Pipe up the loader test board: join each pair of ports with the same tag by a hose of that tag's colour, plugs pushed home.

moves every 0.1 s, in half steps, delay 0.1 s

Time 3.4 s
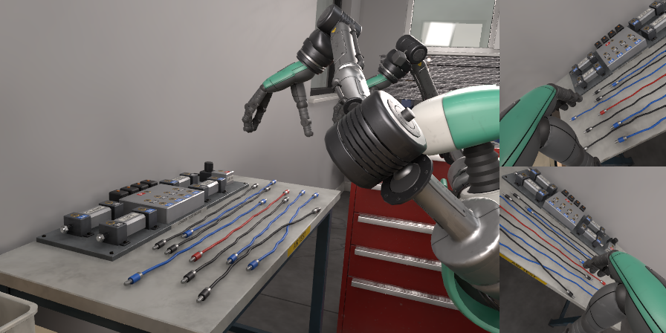C513 R572536537499600500407499538096t515488623i521606624m504606625r487607622l472604602e644546565 L515533473500600499592500462096t515512623i521394624m504394625r487393622l472396602e538525387

hold
Lm500502500
Li498500500m500519499r500511501l500502501
Li496500500m500544485r500542494l502524507
Li495500500m501556462r502564467l506554496
Lm502543456r503552448l507562468
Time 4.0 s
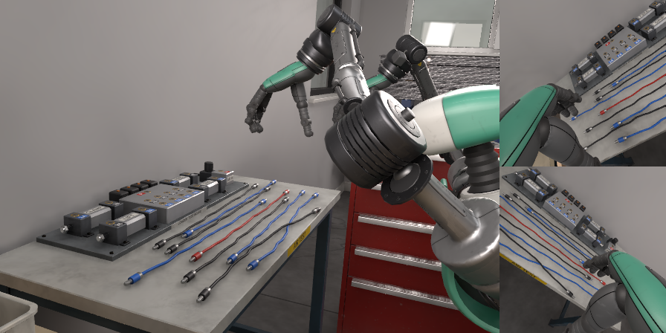C513 R572536537499600500407499538096t515488623i521606624m504606625r487607622l472604602e644546565 L515533473500600499592500462076t515512623i517395624m505447601r488448604l476435606e538525388

Li498500500m502519468r502525453l504539454
Lr501504475l502513465
Lm501501494l501500485
Lm500500495r500500497l501500497
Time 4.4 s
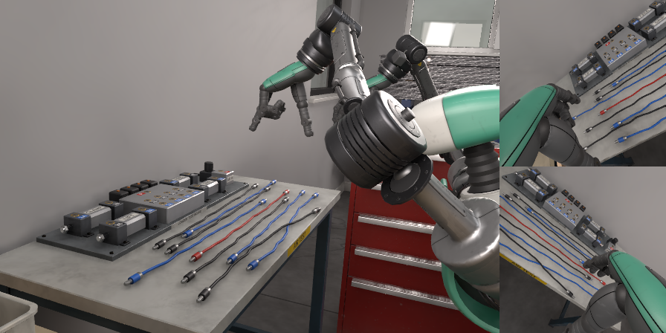C513 R572536537499600500407499538096t515488623i521606624m504606625r487607622l472604602e644546565 L515533473500600500592500462072t515512623i516395624m506456578r490460568l479461564e538525387

Rm500498500 Ll501500498
Ri498500500m500481499r500489501l500498501 Ll500500498
Ri496500500m500456485r500458494l502476507
Ri495500500m502444462r502436467l506446496 Ll500500498
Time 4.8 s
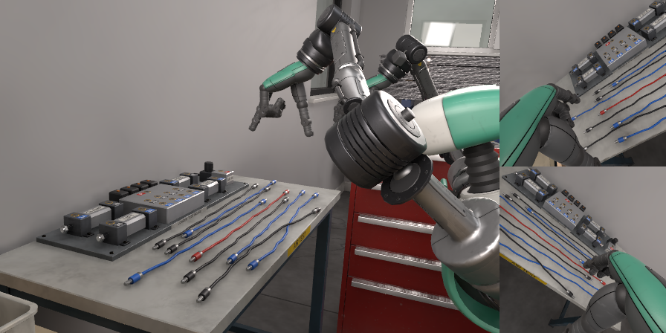C513 R572536537499600500407499538087t515488623i518605624m504574618r487579621l473591608e645546565 L515533473500600500592500462072t515512623i516395624m506456574r490460566l479461561e538525387

Rm502457456r503448447l507438468
Ri498500500m502481468r502476454l504461454
Rm501495486r501496475l502487462
Rm500499494r500500493l500501483
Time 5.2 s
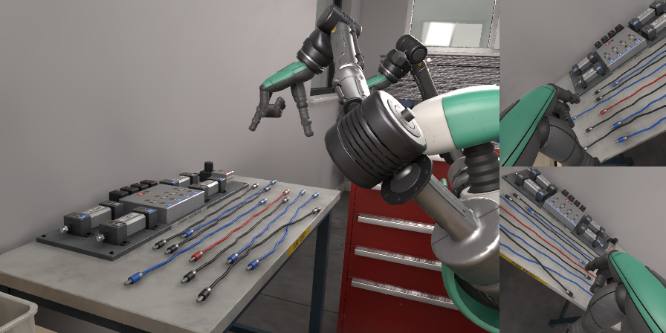C513 R572536537499600500407499538071t515488623i516605624m506543579r490540569l478539563e645546565 L515533473500600500592500462072t515512623i516395624m506456574r490460566l479461560e538525387

Rm500500495
Rr500500498l501500498 B502498500
B506492499
L499500503 B513484499
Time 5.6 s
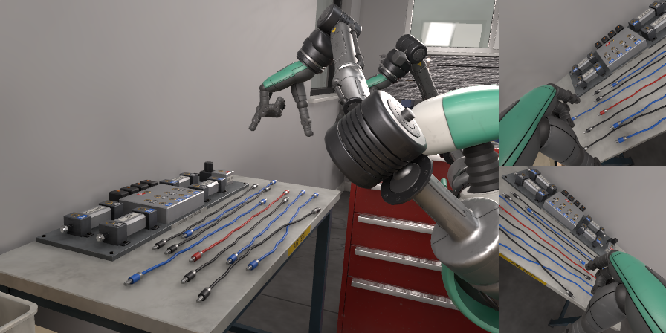C513 R572536538499600500407499538072t515488623i516605624m506544574r490540566l479539560e644546567 L515533474500600500592500462072t515512623i516395624m506456574r490460566l479461560e537525389

B519477498
R498504508 B525470498
B529464498
B533461497
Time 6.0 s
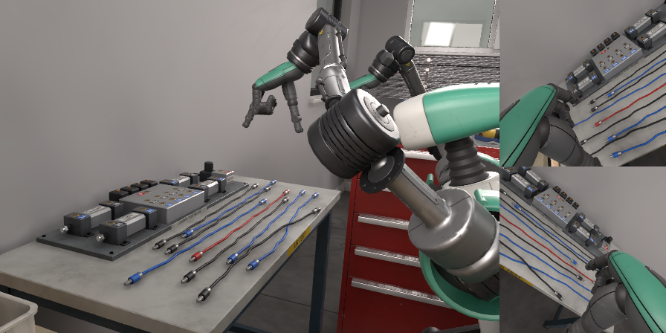C513 R567536557499600500408499538072t515488623i516605624m506544574r490540566l479539560e640546582 L510533494500600500592500461072t515512623i516395624m506456574r490460566l479461560e532525405

B534459497
B535457497
B535457497
B534459497
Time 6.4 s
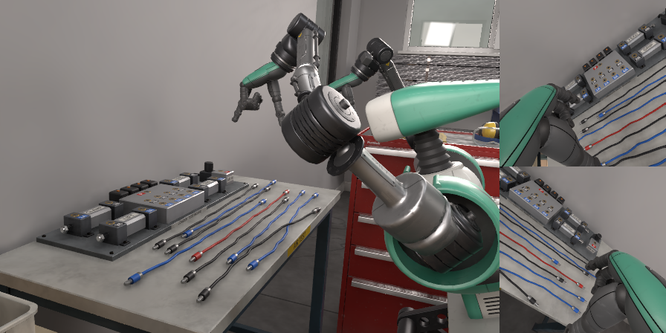C513 R561536578499600500408499539072t515488623i516605624m506544574r490540566l479539560e635546605 L504533515500600499592500460072t515512623i516395624m506456574r490460566l479461560e525525429

B531463497
B526468497
B521474498
B516480499
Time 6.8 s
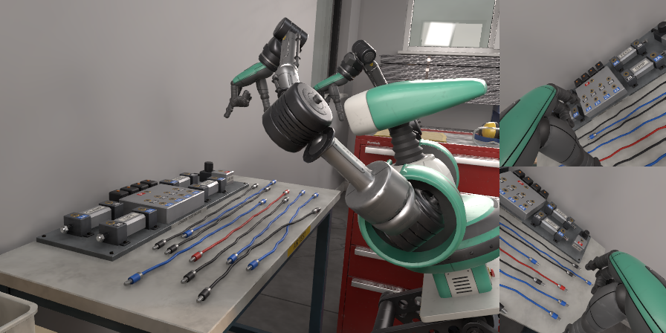C513 R557536599499600500408499540072t515488623i516605624m506544574r490540566l479539560e630546623 L499534536500600499591499459072t515512623i516394624m506456574r490460566l479461560e519525448

B510488499
hold
hold
hold
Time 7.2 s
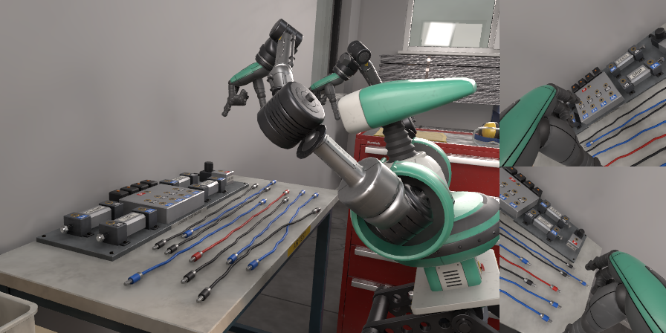C513 R556536601499600500408499540072t515488623i516605624m506544574r490540566l479539560e630546627 L498534538500600499591500459072t515512623i516394624m506456574r490460566l479461560e518525452

R502498499
hold
hold
hold
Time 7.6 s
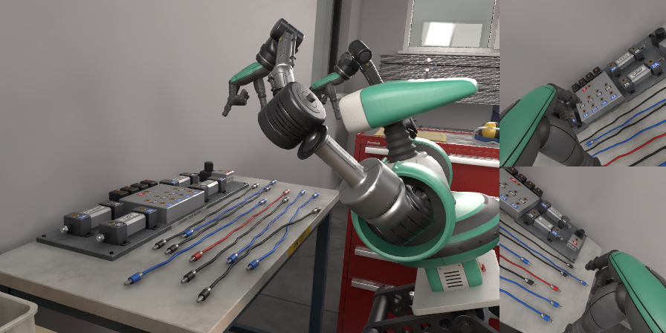C513 R556536601499600500408499540072t515488623i516605624m506544574r490540566l479539560e630546627 L498534538500600499591500459072t515512623i516394624m506456574r490460566l479461560e518525452

hold
hold
hold
E501503
E508520
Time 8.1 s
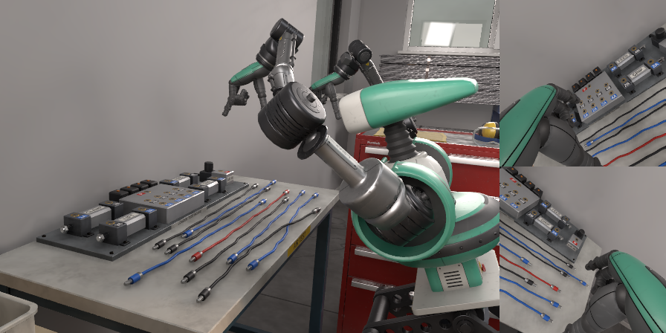C513 R556536601499600500408499540072t515488623i516605624m506544574r490540566l479539560e630546627 L498533538500600499591500459072t515512623i516394624m506456574r490460566l479461560e518525452

E518547
E526569
E527571
E519551
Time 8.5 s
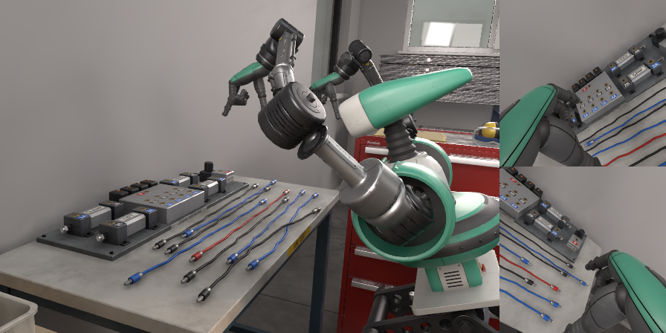C513 R556536601499600500408499540072t515488623i516605624m506544574r490540566l479539560e630546627 L498533538500600499591500459072t515512623i516394624m506456574r490460566l479461560e518525452

hold
hold
hold
hold
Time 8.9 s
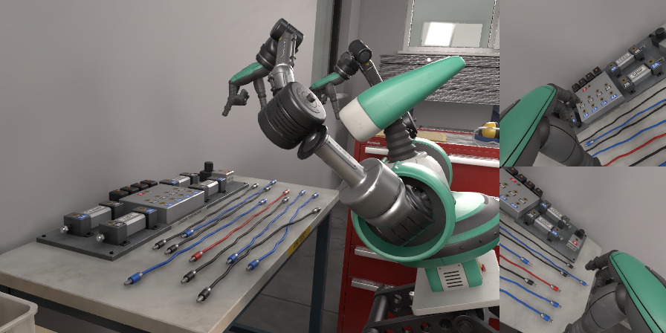C513 R556536601499600500408499540072t515488623i516605624m506544574r490540566l479539560e630546627 L498533538500600499591500459072t515512623i516394624m506456574r490460566l479461560e518525452

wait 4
R498500496496500502500
R497502493492502501500
R495502489487504501500
R494502485484504503500
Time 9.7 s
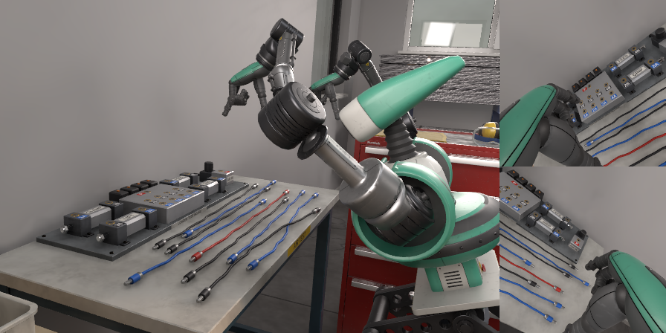C513 R555537598498600493409501542072t515488623i516605624m506544574r490540566l479539560e630547627 L498533538500600499591500459072t515512623i516394624m506456574r490460566l479461560e518525452

R491504480480506504500
R490504476476508504500
R488504472470508502500
R488502468466510502500
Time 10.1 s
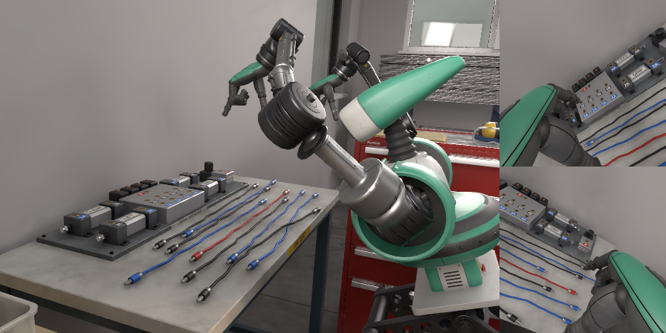C513 R553537593495597477411506545072t515488623i516605624m506544574r490540566l479539560e629548627 L498533538500600499591500459072t515512623i516394624m506456574r490460566l479461560e518525452

R488500466461512501500
R489498464457514501500
R487496460451516497500e507506501
R486492458446520495500e504504500
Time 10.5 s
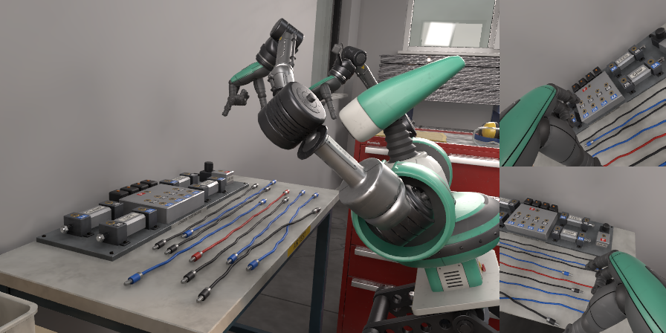C513 R550536583491582443417525550072t515488623i516605624m506544574r490540566l479539560e630549628 L498533538500600499591500459072t515512623i516394624m506456574r490460566l479461560e518525452

R488486457442522492500e505508502
R489482459439522489500e505510502
R487476460433524485500
R486470462428526479500
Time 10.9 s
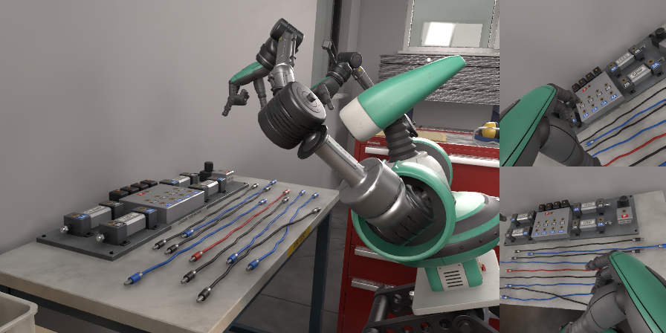C513 R547532574485553417427551546072t515488623i516605624m506544574r490540566l479539560e631551628 L498534538500600499591500459072t515512623i516394624m506456574r490460566l479461560e518525452

R488466468425526473500
R489460474421526469500
R487456480419528463500
R484454487416528456500
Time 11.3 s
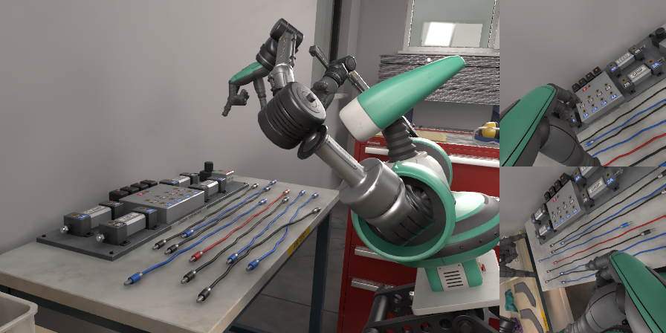C513 R543520567470497405454588511072t515488623i516605624m506544574r490540566l479539560e631554629 L498533538500600499591500459072t515512623i516394624m506456574r490460566l479461560e518525452

R481452497411524449500
R482452508408522444500
R479454518409520439500
R477456527404516434500
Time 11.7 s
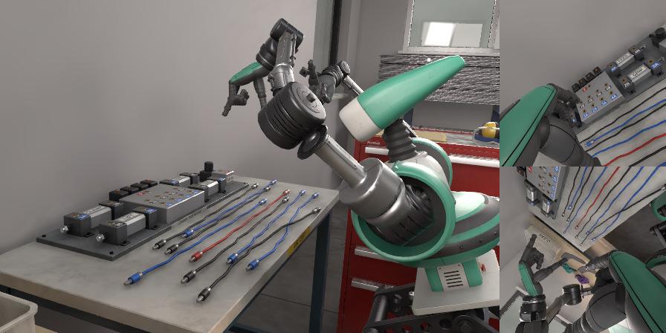C513 R538509569449459425487590459072t515488623i516605624m506544574r490540566l479539560e632557629 L498533538500600499591500459072t515512623i516394624m506456574r490460566l479461560e518525452

R475460537402512429500
R473466544399506426500
R472472551395500423500
R471478558394496421500
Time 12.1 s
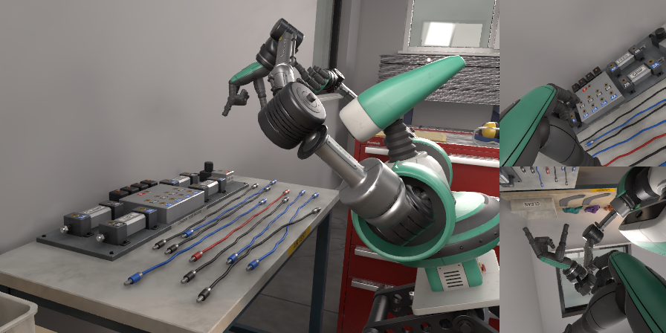C513 R530501582416456469523522405072t515488623i516605624m506544574r490540566l479539560e634560629 L498533538500600499591500459072t515512623i516394624m506456574r490460566l479461560e518525452

R467488564392492422500
R449506570391496423500
R422536573400510430500
R399568563436532447500
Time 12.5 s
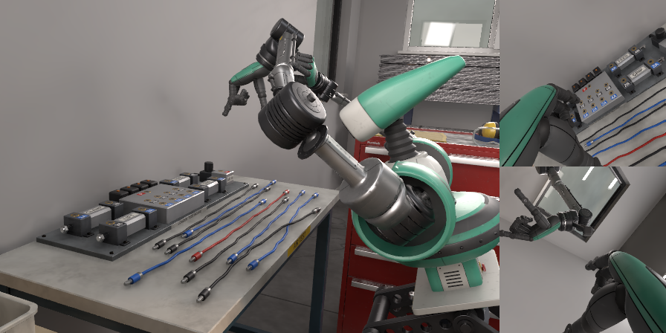C513 R519504597401487490516446417072t515488623i516605624m506544574r490540566l479539560e634562630 L498533538500600499591500459072t515512623i516394624m506456574r490460566l479461560e518525452

R391586549480552469500
R401582538514564487500
R418570533532566497500
R438552529538564508500e458498503
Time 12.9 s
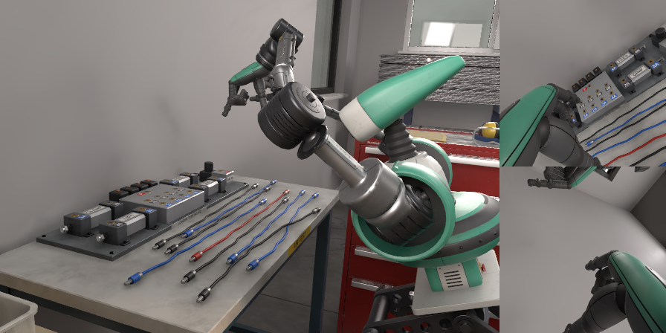C513 R497522609405500532473445421072t515488623i516605624m506544574r490540566l479539560e627561631 L498533538500600499591500459072t515512623i516394624m506456574r490460566l479461560e518525452

R456534519537558515500e457502501
R470524506532554519500e452502501
R466536482521542508500e440494497
R454566459504520483500e439482494
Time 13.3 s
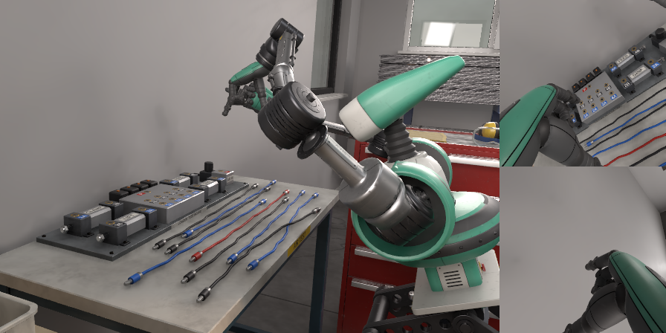C513 R490529612425483564447458426072t515488623i516605624m506544574r490540566l479539560e616561631 L498533538500600499591500459072t515512623i516394624m506456574r490460566l479461560e518525452

R448580450489500465500e450470491
R457578451483490460500
R471572452482488458500
R479570457481490460500
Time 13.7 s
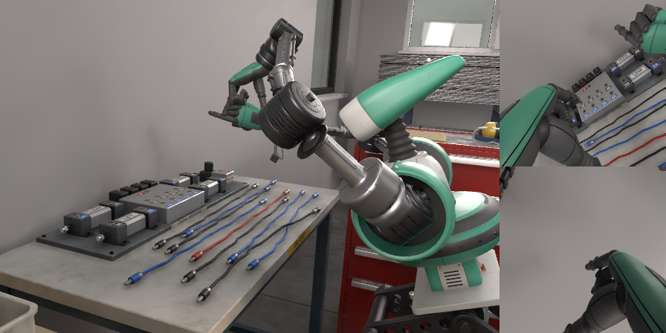C513 R479549600422515560439467428072t515488623i516605624m506544574r490540566l479539560e607555629 L498533538500600499591500459072t515512623i516394624m506456574r490460566l479461560e518524452

R485564470479498461500e476466484
R492560497477516462500e473464483
R505548533477536466500
R517536556480548474500
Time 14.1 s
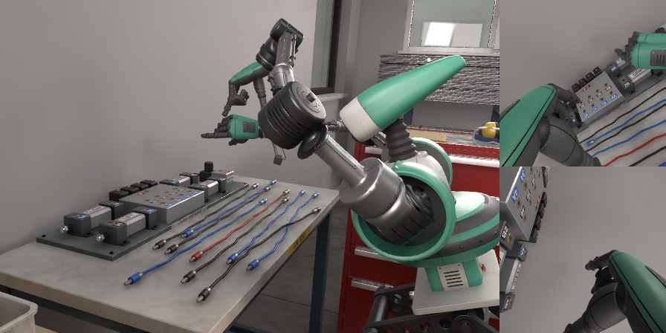C513 R478562601436541564424473441072t515488623i516605624m506544574r490540566l479539560e602549626 L498534538500600499591500459072t515512623i516394624m506456574r490460566l479461560e518525452

R526522561484550483500
R533516557487550486500
R537514550489548485500e485500496
R539512544492544486500e485502496
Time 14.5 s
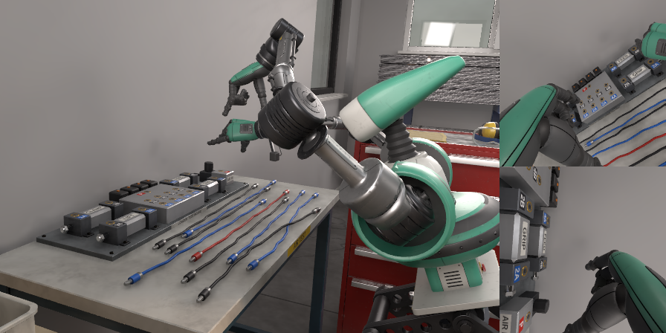C513 R486567613468555577405479475072t515488623i516605624m506544574r490540566l479539560e599548624 L498533538500600499591500459072t515512623i516394624m506456574r490460566l479461560e518525452

R543514538493542488500e488502497
R544510531493540490500e490502498
R543508525495536489500e484500494
R541506519495532489500e487500495
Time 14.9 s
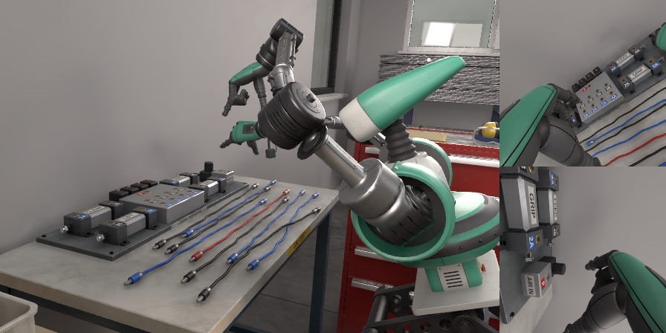C513 R498570621499562579401488508072t515488623i516605624m506544574r490540566l479539560e597548624 L498533538500600499591500459072t515512623i516394624m506456574r490460566l479461560e518525452

R538504516495530489500e487500495
R537504515498528490500
R534502509499524492500
R531500506499520492500
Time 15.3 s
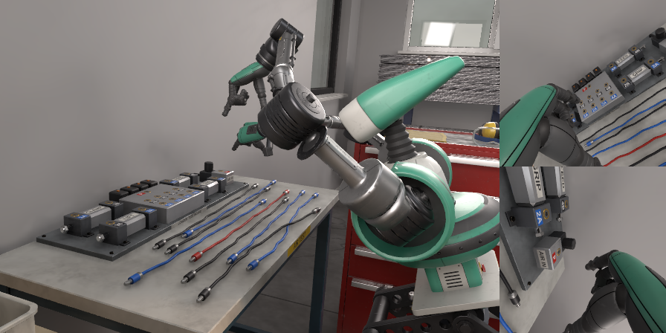C513 R507571624518563575404495527072t515488623i516605624m506544574r490540566l479539560e595548623 L498533538500600499591500459072t515512623i516394624m506456574r490460566l479461560e518525452

R526500504499518492500
R521500504498514494500
R516500502498512496500
R513500501501508497500
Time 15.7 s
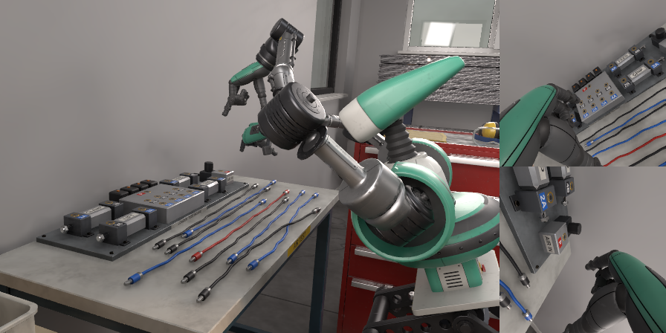C513 R511572624528563572407499536072t515488623i516605624m506544574r490540566l479539560e594547623 L498533538500600499591500459072t515512623i516394624m506456574r490460566l479461560e518525452

R509500501501504497500
hold
hold
L499500498
Rt500506501i499495501 L495508493496500502500t500494501i500505501
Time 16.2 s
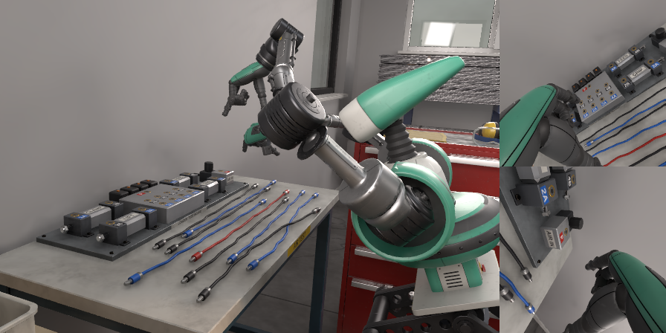C513 R512572624529563572407500537072t515488623i516605624m506544574r490540566l479539560e594547622 L498534538500600499591500459072t515512623i516394624m506456574r490460566l479461560e518525452

R500502500t500511501i499489501 L488520488493500503500t500489501i500511501
R500504500t500512501i500489501 L476538480485500506500t500488501i500511501
R499506498t500513500i500488500 L466554471480500509500t500487500i500513500
R499508498t500513500i500487500 L457568462474498511500t500487500i500513500
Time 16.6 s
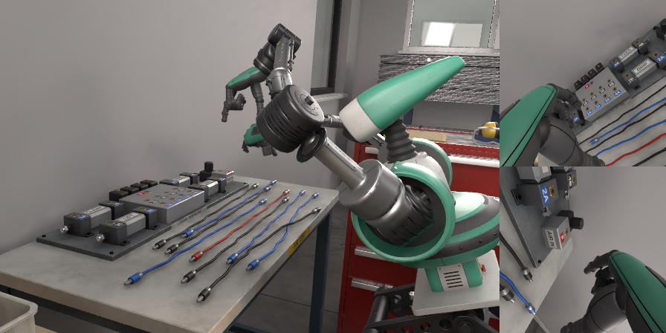C513 R512572624529563572407500537055t515499624i515594625m506544574r490540566l479539560e594548623 L494540535497600492591500459055t515501624i516406625m506456574r490460566l479461560e516528450

R499510498500502500500t500513500i500487500 L452578455471498513500t500487500i500513500e491518478
R500510500t500514500i500487500 L450582454469500513500t500486500i500513500e491518480
R498510501t500512500i500488500 L450582454469500513500t500488500i500513500e489520485
R498512501t500510500i500488500 L448582455468498512500t500490500i500512500e487524486
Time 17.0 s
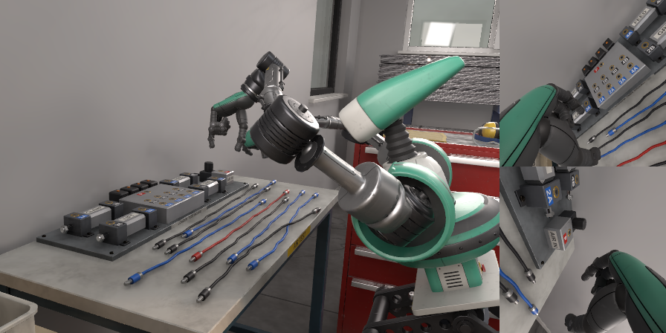C513 R512575624530563572408500538028t515517624i515576625m506544574r490540566l479539560e593548623 L482559523486594467592500460028t515483624i516424625m506456574r490460566l479461560e514532445

R498512501t500508500i500495500 L448580455469498513500t500492500i500504500e488524488
R498520501t500501500i500495500 L449580452469500513500t500498500i500504500e489524490
R496528502t500503500 L447578449469500513500t500497500i499502500e490524487
R494536501t500504499i500494499 L444574446471500513500t500496499i500505499l500499499e491524484
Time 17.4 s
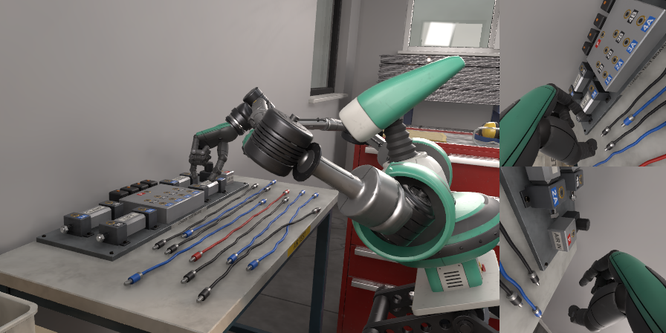C513 R511578624530563572408500538019t515523624i515570625m506543574r490540566l479539560e593550623 L471574513479583449592500461018t515477624i516430625m506456574r490460566l479461560e511538442

R492544501t502525493i503476492m500500498r500501498l500500498 L444572446472500512500t502476493i503523493m500500498r500499498l501500498
R491550504t500503499i500497499m501500500r500501500l500500499 L451570451474498511500t500497499i500503499m500500499r500499500l500500499
R489554505t502518495i503484495m500500498r500501498l500501498 L458568459478500509500t501483495i502516495m500500498r500499498l500500498
R491550504t499488503i498514504m500500501r500500501l500500501 L468560472483500507500t499512504i498487504m500500501r500500501l500500501
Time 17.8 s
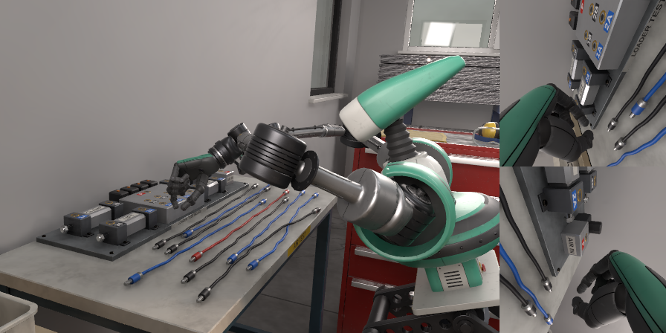C513 R509588625530563572408500538000t516536622i516557622m507543573r490540565l479539559e591554623 L459589502473569433592500462000t516464622i517443622m506456573r490460565l479461559e509544441

R494544502 L480548485489500505500e493512509
R496532502 L489534494493500505500t499513503
R498520501 L496520500
R500510500 L500510500
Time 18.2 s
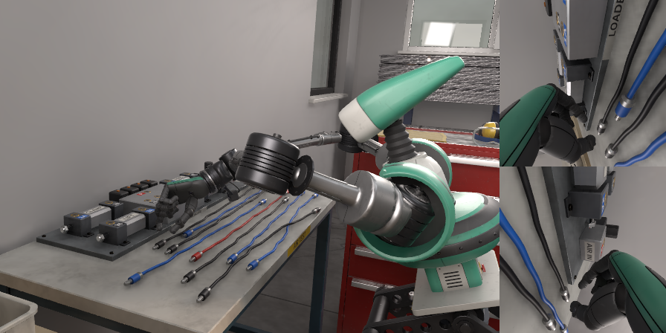C513 R507598626530563572408500538014t515526624i515567625m506544574r490540566l479539560e589557623 L455599499470563428592500462014t515474624i515433626m506456574r490460566l479461560e508546442

hold
hold
hold
R496510502t500502500i500498500 L497510503t500497500i500503500
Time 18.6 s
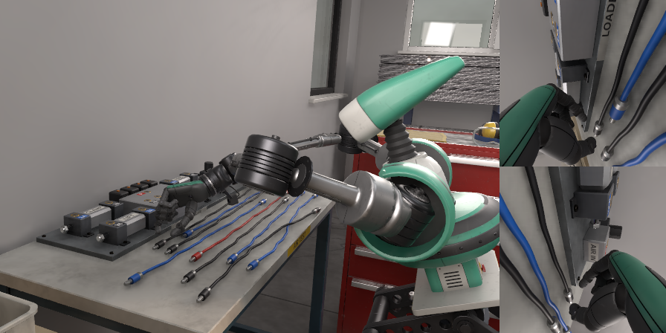C513 R507598626530563572408500538015t515526624i515568625m506543574r490540566l479539560e589557623 L455599499470563428592500462015t515474624i515433626m506456574r490460566l479461560e508546442

R493520505498498501500t500504500i500496500 L496520506499502498500t500495500i500506500
R495526504t500504500 L496526506
R497524503t500504500i500496500 L499524503t500496500i500506500
R498518501t500503500i500496500 L501520502t500497500i501506500
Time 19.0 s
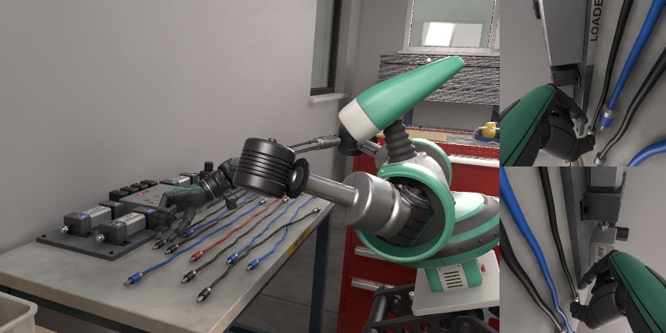C513 R506603627529563572407500538008t515530624i515563625m506543574r490540566l479539560e589560624 L454605500470563428592499461006t515469624i516439626m506456574r490460566l479461560e507548444

R500512500t500503500i501496500 L500512500t500497500i501506500
Rt500503500i501496500 Lt500496500i501507500
R500508500t500503500i500497500 Lt500496500i501508499
Rt500504500i500496500 L500508500t500496500i501508499
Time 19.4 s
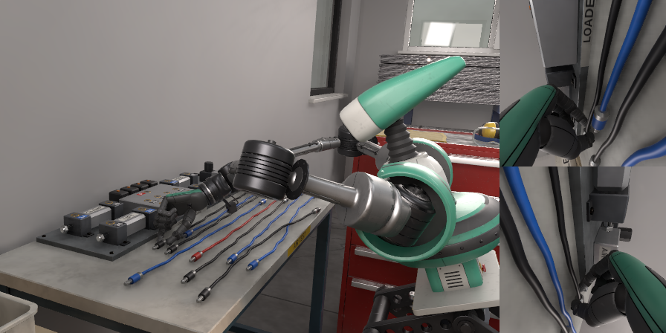C513 R506604626529563572407499538003t515533624i516560625m506543574r490540566l479539560e588560623 L454605500469563429592500461001t515465624i516443627m506456574r490460566l479461560e506549444

R501508502t500504500i500496500 Lt500496500
R501508502t500504500i501495500 Lt500495499i502511497l500500499
Rt500504501i501494500 Lt500493498i502514496m500500498r500500498l500499498
R501502502497502499500t500504500i501493499 L502500499501500497500t501493498r500500497
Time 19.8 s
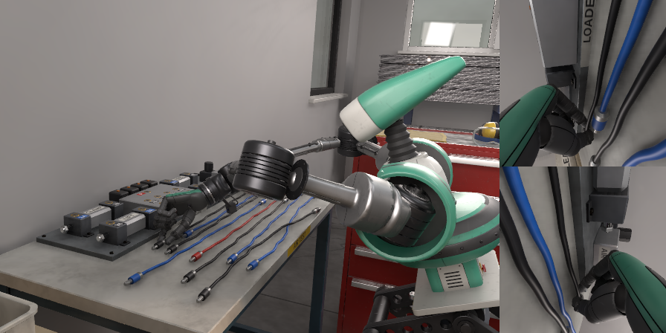C513 R506604626528563572407499537000t515537624i516558626m506543574r490540566l479539560e588560623 L454605500469563429592501461000t515463624i516444627m506456574r490460566l478461559e506549444

R501494502496502500500t500504500i501492499 L502492499505498496500m500500497l501499498
R503480503490504502500t500507500i501491498 L500478500509494496500
R503462503485508506500 L501460502514492496500r500500499
R506452504482514508500t501508497i502490497e508480499 L501450502519488494500m500500499l500500499e511480491
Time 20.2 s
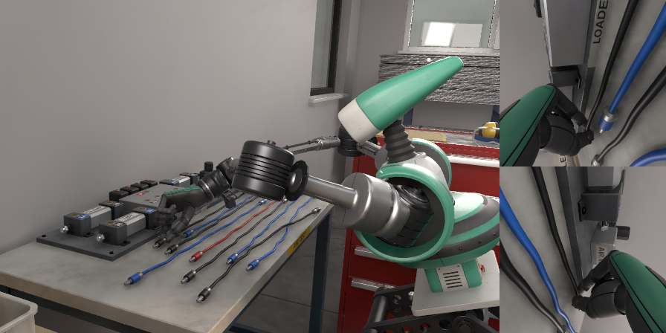C513 R506600627529569567409499541000t515539626i516556627m506543574r490540566l479539560e590559624 L454601501473568432593500464000t515464624i516446626m506456571r490460563l479460557e507548442

R506450504478518509500t502519492i504478492m500500498r500500498l500501498 L501448502525484492500m500500498r500499498l500500498
R507452506475520513500t503529486i506468485m500500497r500500497l501500497 L500450504527482493500
R508456508474520516500t504533485i507466483m500500497 L500452504529480492500m500500498r500499498
R508456508474520516500t503533485m500500497r500500497l501501497 L502454504529480492500
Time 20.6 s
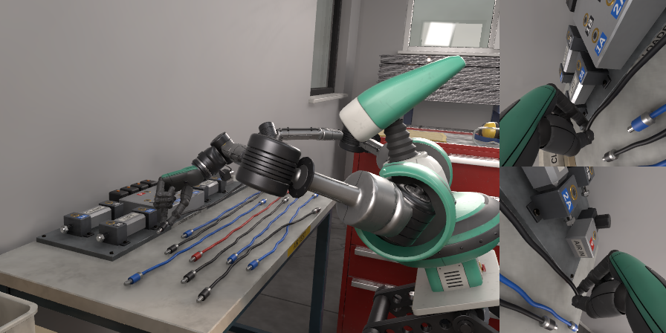C513 R508591627530582549415500553000t515539625i516555626m506544571r490540563l479539557e592556625 L454591502486582444597500477000t516464624i516446626m506456569r490459561l479460555e509545440

R509458507474520516500m500500497r500500497l501500498 L502456504530482494500l500500499
R508464508475518517500m500500497l500500498 L502462506531484495500
R506470508474516520500m500500497r500500497l500500498 L502468506533484495500
R506474508474516520500m500500497l500500498 L504474505533484497500
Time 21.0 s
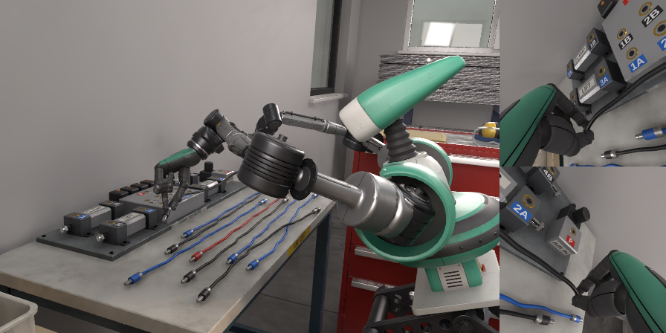C513 R509583628522594525424500565000t515539625i516555626m506544567r490540560l479540554e596556626 L455582504498594467600499491000t516464625i516446626m506456568r490459561l478460555e510545437

R506476508474516520500m500500497r500501497l500501498e525498509 L505476507533486497500e508496479
R504476509475514522500m500500497l500501498e527496508 L504476509533486497500
R502476510475514522500r500501498 L502474510534486498500
R499476509475512522500m500501498 L500476515534488498500
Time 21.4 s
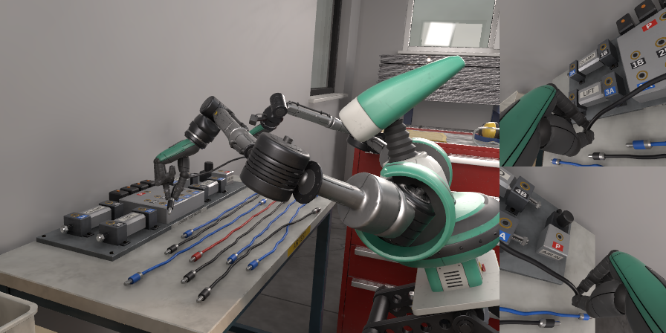C513 R509578629507600504431502573000t515539625i516555626m506544564r490541557l478541552e601556627 L456578507502600491600498501000t516464625i516446626m506456568r490459561l478460555e511545433

R496478511473512523500r499501499l500501499 L497478519535490496500
R491478510473510523500m500501499 L495478524535492496500
R487480510473510523500 L495480528534492498500
R476480506475508522500r500501499 L495482539534492498500
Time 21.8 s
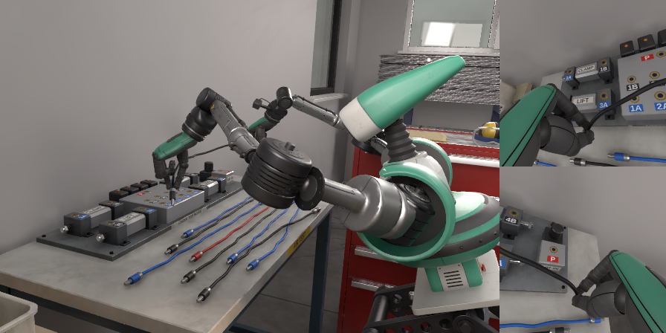C513 R506573631490598484437506577000t515539625i516555626m506545563r490542557l478542551e605558629 L455573514504598517600495507000t516464625i516446626m506456568r490459561l478460555e511547430

R465482500476508519500 L495482550532492497500
R448486490477508518500r500501499 L497486564529494496500
R429488483479508518500 L500492581527494497500
R415490475482506514500 L501494593523496497500e487492551
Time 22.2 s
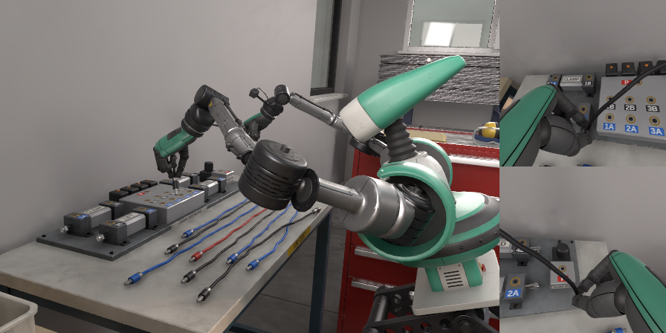C513 R495570628477593471439510579000t515539625i516555626m506545563r490543556l478542551e600558627 L455571527506593536599490510000t516464625i516446626m506456568r490459561l478460555e509548436

R407490470484506513500e429486472 L503494599521496498500
R402490470484506513500 L505494602521496498500
R405490471485506515500 L504496601522496499500l501500501
R408502474487504516500 L496504593520496502500m500500501r500500501
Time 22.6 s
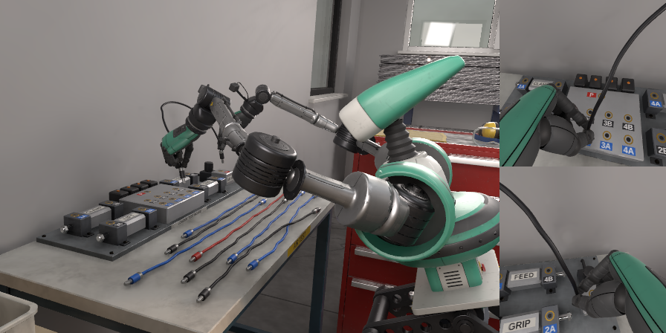C513 R474568622467586460441514580000t515539625i516555626m506545563r490543556l478542551e584557620 L456569550507586550598486511000t516464625i516446626m506456568r490459561l479460555e506547450

R413506481491504519500 L487510582520496507500
R425516489496504521500 L478518566520498511500l500500501
R439524494500502524500 L473524549519498514500m500500501
R456528499502502521500 L475528533514498513500r500501501e496516511
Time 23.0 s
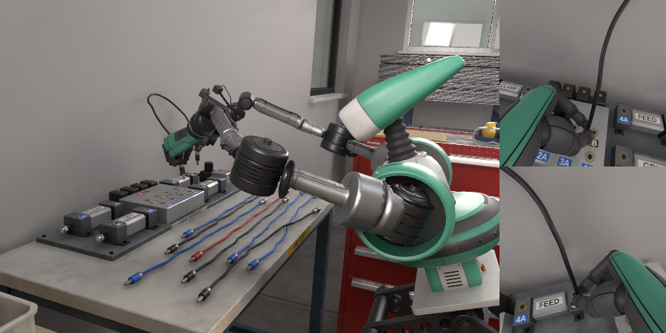C513 R457571619455578457441509580000t515539625i516555626m506545563r490543556l478542551e574560615 L452573566501579562599491511000t516464625i516446626m506456569r490459562l479460556e505551459

R470526502502502514500 L480528519509500511500
R485518500501500508500 L489520509506500508500
R494514501 L494514502
R498506501501500502500 Lm500500499r500499499l500500499
